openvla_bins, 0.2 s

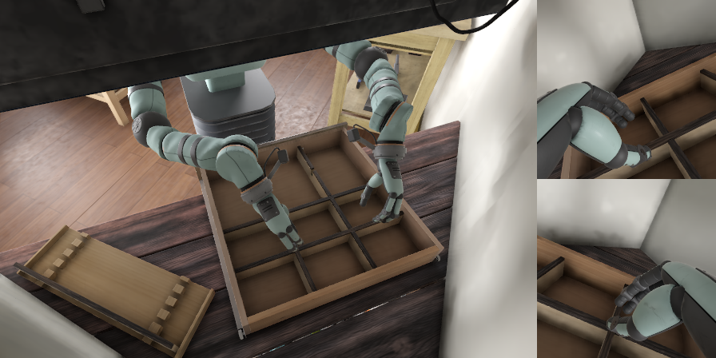R 57 120 597, 49 58 65, 21 64 -74, 15, tips 13 25 105, 18 53 106, 3 53 106. L 224 67 627, -34 78 53, -38 -63 68, 35, tips 13 -16 105, 18 -63 106, 4 -63 105. Base. Camera 1452, -3 -65 -76

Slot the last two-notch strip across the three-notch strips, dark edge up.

92 136 123 122 139 142 47 128 128 128 128 128 128 128 128 128 122 114 130 127 127 127 112 128 128 128 128 128 128 128 128 128 128 128 128
